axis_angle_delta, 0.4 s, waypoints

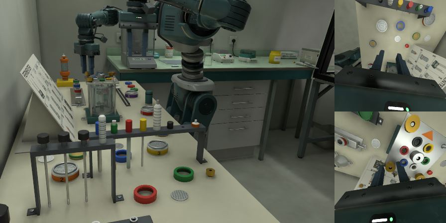R 491 47 203, -1 0 -100, -61 79 1, 34. L 359 418 333, 0 1 -100, 100 -5 0, 34. Base. Camera 569 1323 449, -32 -89 -32, -95 32 5

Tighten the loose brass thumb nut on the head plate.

right position: 0.0 0.0 0.0; rotation: -0.32 -0.44 0.84 0.1; gripper: 0.0
left position: 0.0 0.0 0.1; rotation: 0.55 0.26 -0.79 0.2
base: 0.0 0.0 0.0
